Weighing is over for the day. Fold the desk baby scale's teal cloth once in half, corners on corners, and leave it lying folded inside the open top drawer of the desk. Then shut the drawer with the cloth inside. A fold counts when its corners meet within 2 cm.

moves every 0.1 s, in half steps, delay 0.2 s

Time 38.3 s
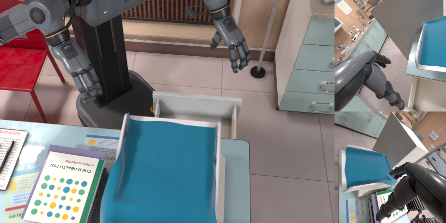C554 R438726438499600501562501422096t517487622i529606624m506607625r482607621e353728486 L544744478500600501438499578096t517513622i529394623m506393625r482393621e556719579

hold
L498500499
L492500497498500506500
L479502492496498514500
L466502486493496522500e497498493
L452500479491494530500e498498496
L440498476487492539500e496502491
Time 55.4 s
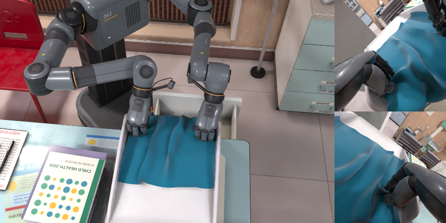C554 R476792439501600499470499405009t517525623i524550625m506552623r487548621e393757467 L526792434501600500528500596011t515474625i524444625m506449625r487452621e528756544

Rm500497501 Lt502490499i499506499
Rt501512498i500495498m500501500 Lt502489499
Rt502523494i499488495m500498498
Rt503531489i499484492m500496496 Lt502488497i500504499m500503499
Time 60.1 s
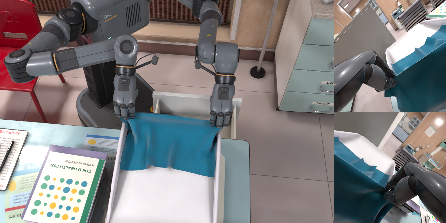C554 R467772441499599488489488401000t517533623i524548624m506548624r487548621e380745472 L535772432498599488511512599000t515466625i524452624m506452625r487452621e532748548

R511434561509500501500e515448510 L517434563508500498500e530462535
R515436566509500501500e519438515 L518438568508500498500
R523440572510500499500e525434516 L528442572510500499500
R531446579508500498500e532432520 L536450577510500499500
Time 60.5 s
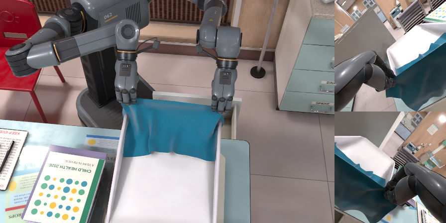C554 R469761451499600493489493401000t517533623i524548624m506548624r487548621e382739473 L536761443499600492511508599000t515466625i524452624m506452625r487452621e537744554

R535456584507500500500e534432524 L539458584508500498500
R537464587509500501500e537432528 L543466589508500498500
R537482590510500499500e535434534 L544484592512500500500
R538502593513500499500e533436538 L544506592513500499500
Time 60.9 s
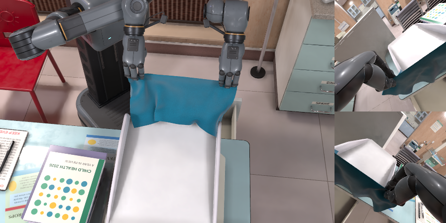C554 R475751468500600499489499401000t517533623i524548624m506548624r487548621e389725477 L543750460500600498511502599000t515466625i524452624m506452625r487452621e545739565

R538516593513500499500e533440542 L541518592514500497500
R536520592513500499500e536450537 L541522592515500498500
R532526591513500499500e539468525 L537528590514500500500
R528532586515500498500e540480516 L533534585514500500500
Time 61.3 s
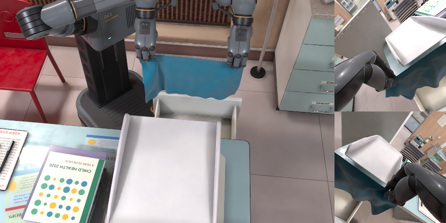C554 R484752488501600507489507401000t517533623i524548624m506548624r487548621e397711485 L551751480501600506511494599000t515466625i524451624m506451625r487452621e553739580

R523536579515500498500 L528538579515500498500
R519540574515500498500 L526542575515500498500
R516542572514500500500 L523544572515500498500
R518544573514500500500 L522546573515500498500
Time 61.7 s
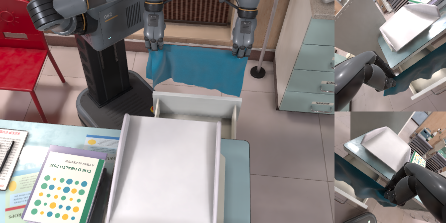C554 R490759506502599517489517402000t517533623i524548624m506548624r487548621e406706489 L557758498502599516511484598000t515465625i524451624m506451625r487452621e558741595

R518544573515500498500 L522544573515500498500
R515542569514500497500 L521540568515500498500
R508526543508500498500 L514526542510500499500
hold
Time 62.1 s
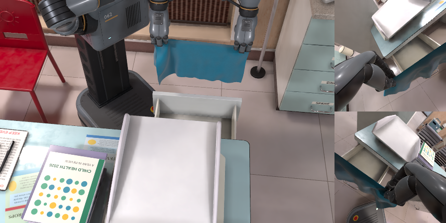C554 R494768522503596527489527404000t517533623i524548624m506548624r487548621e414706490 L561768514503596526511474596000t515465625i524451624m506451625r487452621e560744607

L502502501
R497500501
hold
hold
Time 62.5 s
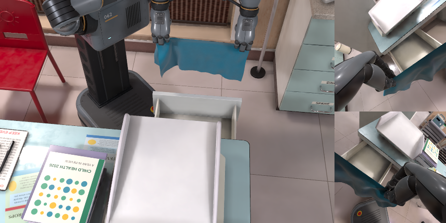C554 R495770525504596529489529405000t517533623i524548624m506548624r487548621e417706491 L562770517503596529511471595000t515465625i524451624m506451625r487452621e560744611

hold
hold
hold
hold
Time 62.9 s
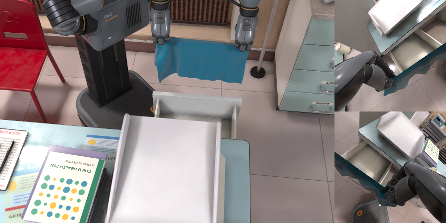C554 R495770525504596529489529405000t517533623i524548624m506548624r487548621e417706491 L562770517503596529511471595000t515465625i524451624m506451625r487452621e560744611

hold
hold
hold
hold
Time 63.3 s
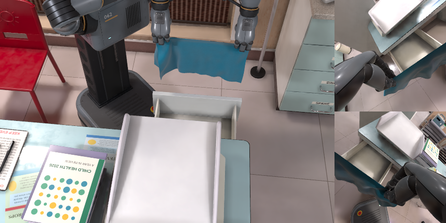C554 R495770525504596529489529405000t517533623i524548624m506548625r487548621e417706491 L562770517503596529511471595000t515465625i524451624m506451625r487452621e560744611

hold
hold
hold
hold
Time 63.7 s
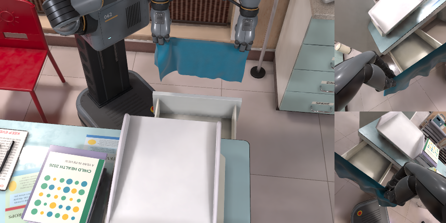C554 R495770525504596529489529405000t517533623i524548624m506548625r487548621e417706491 L562770517503596529511471595000t515465625i524451624m506451625r487452621e560744611

hold
hold
hold
hold
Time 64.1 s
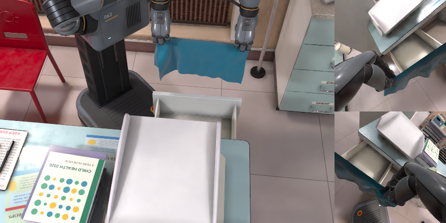C554 R495770525504596529489529405000t517533623i524548624m506548625r487548621e417706491 L562770517503596529511471595000t515465625i524451624m506451625r487452621e560744611

hold
hold
hold
hold
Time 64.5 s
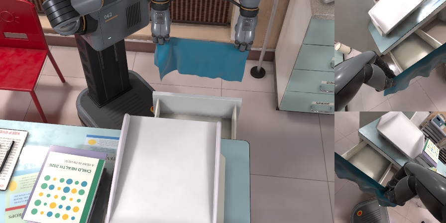C554 R495770525504596529489529405000t517533623i524548624m506548625r487548621e417706491 L562770517503596529511471595000t515465625i524451624m506451625r487452621e560744611

hold
hold
hold
hold
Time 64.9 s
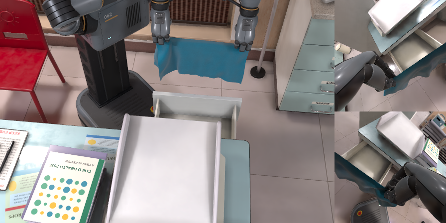C554 R495770525504596529489529405000t517533623i524548624m506548625r487548621e417706491 L562770517503596529511471595000t515465625i524451624m506451625r487452621e560744611

hold
hold
hold
hold
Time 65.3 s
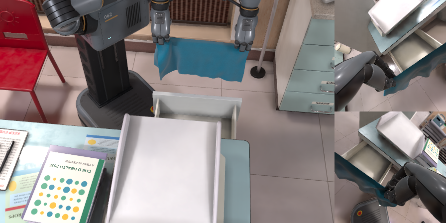C554 R495770525504596529489529405000t517533623i524548624m506548625r487548621e417706491 L562770517503596529511471595000t515465625i524451624m506451625r487452621e560744611

hold
hold
hold
hold
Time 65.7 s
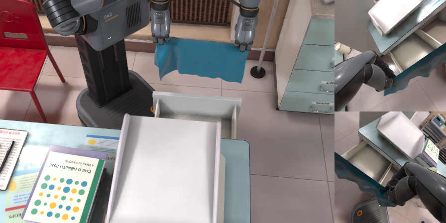C554 R495770525504596529489529405000t517533623i524548624m506548625r487548621e417706491 L562770517503596529511471595000t515465625i524451624m506451625r487452621e560744611

hold
hold
hold
hold
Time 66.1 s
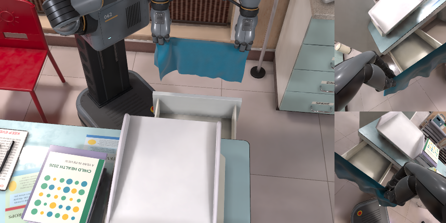C554 R495770525504596529489529405000t517533623i524548624m506548625r487548621e417706491 L562770517503596529511471595000t515465625i524451624m506451625r487452621e560744611

hold
hold
hold
hold
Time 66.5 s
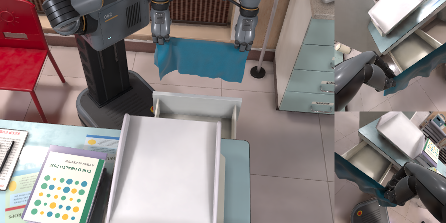C554 R495770525504596529489529405000t517533623i524548624m506548625r487548621e417706491 L562770517503596529511471595000t515465625i524451624m506451625r487452621e560744611

R501542503504500500500 L501542506506500499500
R501582506507500500500e516518486 L502582508508500498500
R503600507509500501500 L503600507508500498500
R504598505507500500500 L501600506507500500500
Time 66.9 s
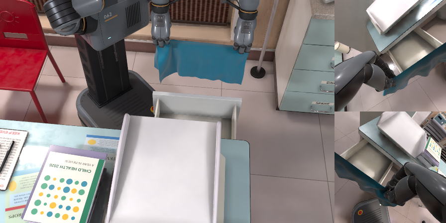C554 R495776526504595531489531406000t517533623i524548624m506548625r487548621e418707490 L562776518504595531511469594000t515465625i524451624m506451625r487452621e560745611

R500600500507500497500 L501602503507500500500e504524500
R499598494507500497500 L500600496506500499500e504524493
R497596486503500499500 L498594485e505530484
R496588473497500501500 L497584475498500499500e505530482
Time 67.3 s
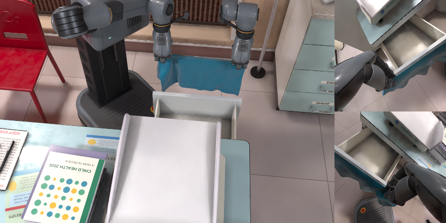C554 R495797527504593536490537408000t517533623i524548624m506548625r487548621e423713486 L562797519504593536510463593000t515465625i524451624m506451625r487452621e561751613

R495578456490500501500 L495574459490500501500
R492568442486500500500 L493566444486500500500
R490562434483502501500 L491560435483500501500
R491558433482502503500e510518492 L491556433482500503500
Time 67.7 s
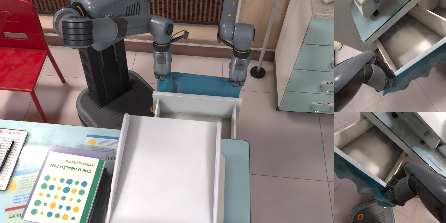C554 R495815519503594533490533406000t517533623i524548624m506548625r487548621e428720482 L561815512503594533510467594000t515465625i524451624m506451625r487452621e562757609

R491548433479500503500e511510498 L492546434478500500500
R492540431476500504500e511510498 L492538434476502501500
R492534431475500503500t503528488e514510500 L492532434474502500500
R492530431473500504500e518510502 L492528431472500499500
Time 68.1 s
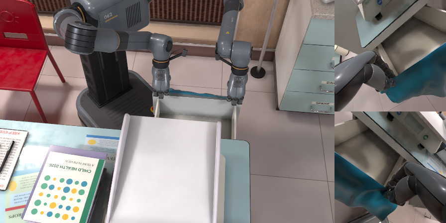C554 R493826505501598520489520403000t517533623i524548624m506549625r487548621e430724481 L560827497502598520511480597000t515465625i524451624m506451625r487452621e562766601

R491524433474500507500e520508506 L492522434472500499500
R491520435473500509500 L492518438473500497500
R495516440473500509500 L493514444473500494500
R497516448475500510500 L493514451473502494500
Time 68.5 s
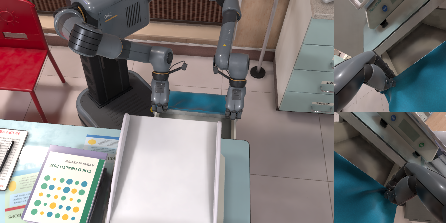C554 R491832489497600502489501401000t517534623i524548624m506549625r487548621e433726481 L558833481503600501511499599000t515465625i524451624m506451625r487452621e561773595

R501518458478500512500 L490516460477502492500
R504520467483498513500 L488520471480500490500
R510524480490498512500 L485522483485500490500
R514526490492498512500 L484526495489502491500
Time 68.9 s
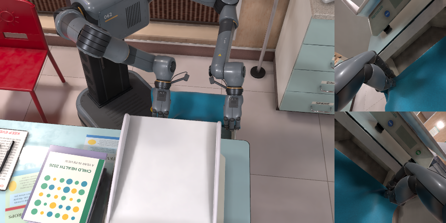C554 R491836479488598485490484402000t517534623i524548624m506549625r487548621e439729483 L556836471508598483513516598000t515465625i524451624m506451625r487452621e559780591

R514528492492500512500 L483528496490502489500
R513532491494500510500 L486532496492500490500
R508538488496498507500 L489538491493500493500
R504544483495498504500e523530508 L491544485493502496500
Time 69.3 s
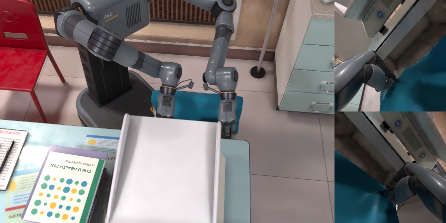C554 R493842476479596479493477403000t517534623i524548624m506549625r487548621e447735485 L553842469515596475515522596000t515465624i524451624m506451625r487452621e557787592

R503546481e520532506 L491548480494502498500
R504544479496500502500e506548490 L494546480
R499540476e492552479 L496540476497500498500
R497536472e484548476 L496536473
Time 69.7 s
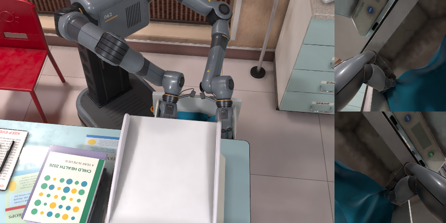C554 R494851472477594476495474403000t517534623i524548624m506549625r487548621e452742486 L551852465517594471516526595000t515465624i524451624m506451625r487452620e553795590

R496532469498498499500e480546475 L497532472
R497530472e477546476 L496528473
R496518483 L496518483
R499506494 L499506494
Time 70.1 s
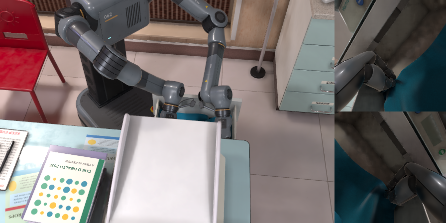C554 R494859466476594475496473404000t517534623i524548624m506549625r487548621e449753481 L550859459518594470517527595000t515465624i524452624m506451625r487452620e548800584

hold
hold
hold
hold
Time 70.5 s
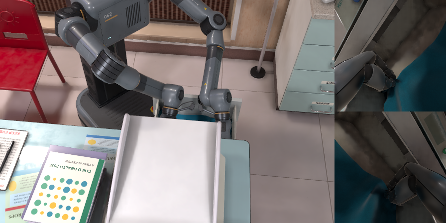C554 R493861464476594475496473404000t517534623i524548624m506549625r487548621e447756480 L550861458518594470517527595000t515465624i524452624m506451625r487452620e546801582

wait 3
Rt503525490i499485493m500492495r500501500 Lt506469486i499515493m500508495r500499501
Rt501513496i500500499m500502498r499507500 Lt504483493i500502498m500498498r499491501
Rt500497500i501513501m500513500r498517500 Lt503503498i501487501m500485499r499484501
Rt500490501i502521502m500517500r498519500 Lt502512500i502481500m500481500r498482500
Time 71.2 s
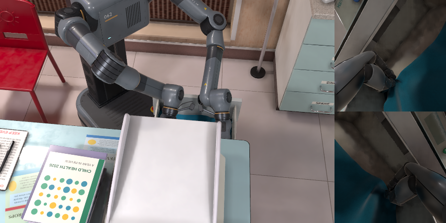C554 R493861464476594475496473404000t517534623i524548624m506549625r487548621e447756480 L550861458518594470517527595000t514465624i524451624m506451625r487452621e546801582

Rt500487501i502518500m500513499 Lt502515501i502481500m500483500r499488500
Rt500492501m500509500r499507500 Lt500510501i501489500m500492501r499493499
Ri500503499 Lt500503500i500497500m500498500
Lr500498500
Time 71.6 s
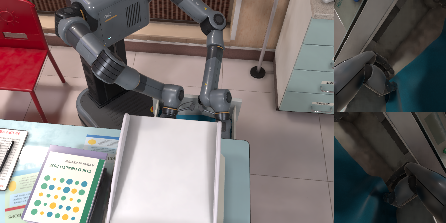C554 R493861464476594475496473404024t517525623i525568625m506566624r486568621e447756480 L550861458518594470517527595027t517475624i525432625m506431624r486433621e546801582

hold
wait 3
R500490507 L500490507502500501500
R504470524499502497500 L500468522501500503500
R508450536503502492500 L501448536503500507500
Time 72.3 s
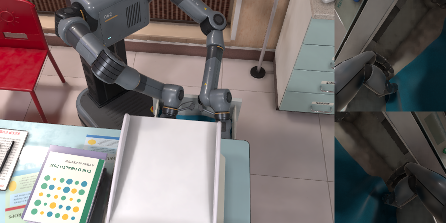C554 R493861464476594475496473404028t517524624i526569625m506569625r485569621e447756480 L550861458518594470517527595029t517476624i526431625m506431624r485430621e546801582

R509436541509502489500 L503438544511498509500
R508430540516502486500e469448490 L502432542520498510500
R502428537522502483500e454440487 L504428538529498511500
R498426537528504482500 L508424536533496511500
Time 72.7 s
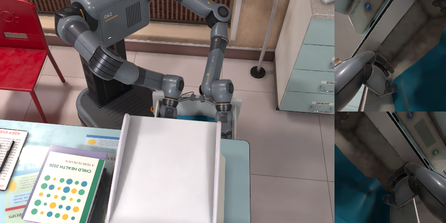C554 R495851471481596478494476403028t517524624i526569625m506569625r485569621e445750479 L550851465514595473515525596029t517476624i526431625m506431624r485430621e552795588

R493426538531504484500 L512424536536496511500
R490424541533502485500 L516422538535498508500e512424489
R489420547535502486500 L521416544536500506500e509426494
R486420552534500491500 L525416549538500503500
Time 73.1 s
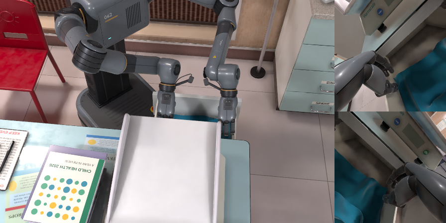C554 R495836480493600497489496401028t517524624i526569625m506569625r485569621e433738475 L552836474507600495511504599029t517476624i526431625m506431624r485430621e558778589

R485420554534500491500 L527418550538498503500
R488434545529500492500 L520432539531500503500
R493466522515500498500 L509464520516500501500
L504490505
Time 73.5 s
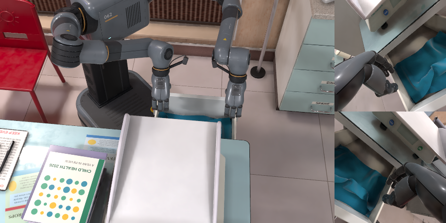C554 R493818493502597522489523403028t517524624i526569625m506569625r485569621e417730473 L557818485504597522510478597029t517476624i526431625m506431624r485430621e560764587

R501502498502500501500
hold
Lt498514500i499506500m500506501r501506501
Lt496520501i499512497m500512496r501512496
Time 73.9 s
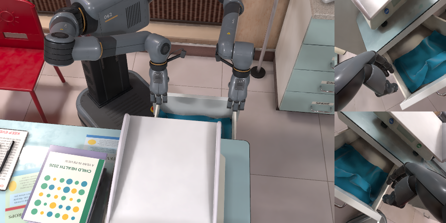C554 R492814496503596529490529405028t517524624i526569625m506569625r485569621e413729473 L559814488503596529510471595029t517476624i526431625m506431624r485430621e559762587

Lt497519501i499512497m500512496r501512496
L500500500t497515500i499512496m500511495r501511495
Lt498513498i499511495m500511494r501511495
Lt498513498i499511495m500510494r501510494
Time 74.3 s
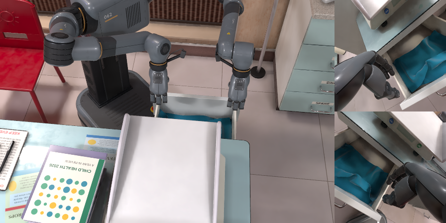C554 R492814495503596529490529405028t517524624i526569625m506569625r485569621e413729473 L558814488503596529510471595036t514494625i525441622m506441622r486441618e559762586

Lt499511497i499511494m500510493r501510494
Li499510493m500509492r501509493
Li499509493m500509492r501509493
Li500507494m500508492r501509492
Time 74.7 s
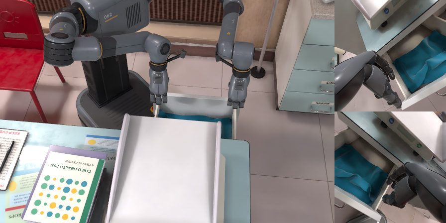C554 R492814495503596529490529405028t517524624i526569625m506569625r485569621e413729473 L558814488503596529510471595039t511510622i523455616m506454614r487454612e559762586

Li500505495m500508491r501508492
Li500503496m500507491r501507492
Li500502497m500507491r500507491
R498482492e490486505 L484502495499500502500i500502497m500506491r500506491
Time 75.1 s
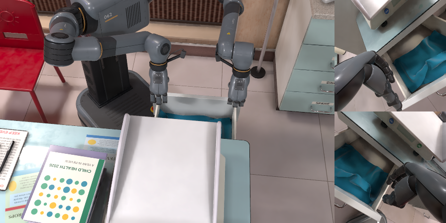C554 R492814495503596529490529405028t517524624i526569625m506569625r485569621e413729473 L558814488503596529510471595031t511513621i523465608m506465604r488466602e559762586

R493444474 L450508485492500505500i500501496m500504492r500506491
R485414460 L421512478487500506500i500501497m500502494r500505491
R483406456 L413512476486500508500i500501497m500500496r500503493
R484408454 L415512477486500508500i500501496m500499496r500501495e498510492
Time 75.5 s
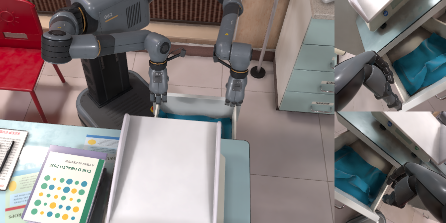C554 R491808493503596529490529405028t517524624i526569625m506569625r485569621e410726474 L554815486502596527511473596025t511512621i523468603m506473592r489474590e559763586

R486410455e460478515 L418516476486498508500m500499496r500500496
R478414453e461480513 L417516481486498508500i500501496m500499496r500499496
R466424445e453490510 L415516489486500508500i500501496m500499496r500499496
R456438439e449500510 L416516494487500509500m500499496r500499496
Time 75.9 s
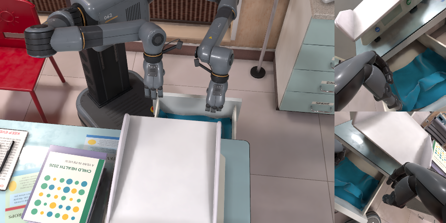C554 R488788483504596529489529405028t517524624i526569625m506569625r485569621e399722477 L535818480497599517511484598025t511512621i523469599m506473586r489476582e559765585

R449442435 L418516498487498509500i500500496m500499496r500499496
R444444431 L416518501487498509500i500500497m500499497r500499496
R444446431 L417516504487498509500i500500497m500499497r500499497
R449452439 L423522501488498507500i500500497m500498497r500499497
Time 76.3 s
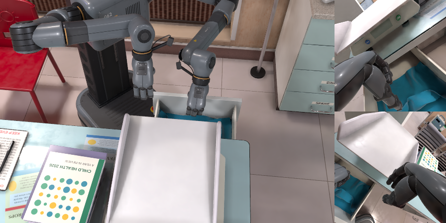C554 R479773470504596529490530405028t517524624i526569625m506569625r485569621e388721479 L516821478491599507511494599025t511512621i523470594m506471581r489475577e558770583

R458460450 L436534500490500505500i500500497m500498497r500498497
R472474466 L452548500492500505500i500500497m500498497r500498497
R489488484 L469562500i500500497m500498497r500498497
L482572498i500500497m500498497r500498497
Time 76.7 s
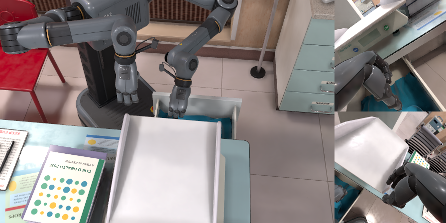C554 R468763456504595530490530405028t517524624i526569625m506569625r485569621e379723481 L499826478486599498510503599026t511512621i523470590m506469577r488473573e556778581

R502500501 L487578499i500500497m500498497r500498497
L487576499i500499497m500498497r500498497
L486576500i500499497m500498497r500498497
L488560500i500499497m500498497r500498497
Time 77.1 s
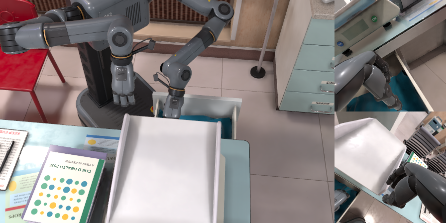C554 R467761454503596529490530405028t517524624i526569625m506569625r485569621e379724481 L494842478485599497510505599027t511512621i523470586m506467573r488471568e552789580

L496530500i500499496m500498497r500498497
L500506500m500498497r500498497
Li500499496m500498497r500498498
Li500499497m500497498r500498498
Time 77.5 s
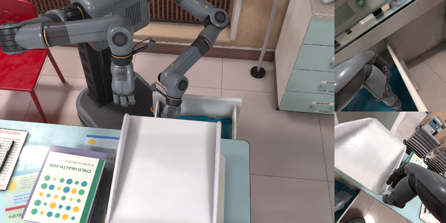C554 R467761454503596529489529405028t517524624i526569625m506569625r485569621e379724481 L492854478485599497510505599029t511512621i523469581m506464569r488468565e549796580

L500508500i500499497m500497498r500497498
L499524497i500499497r500497498
L498536496i500499497r500497498
L497538498i500499497
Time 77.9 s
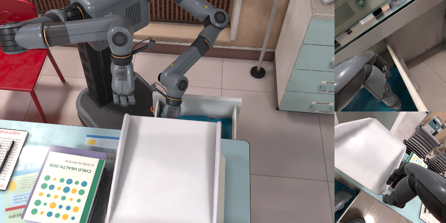C554 R467761454503596529489529405028t517524624i526569625m506569625r485569621e379724481 L492854478485599497510505599032t511512621i523467577m506460565r487465561e549796580

L501530503i500498497
L506518513
L512508522i500498498
L513502527i500498497e516492524
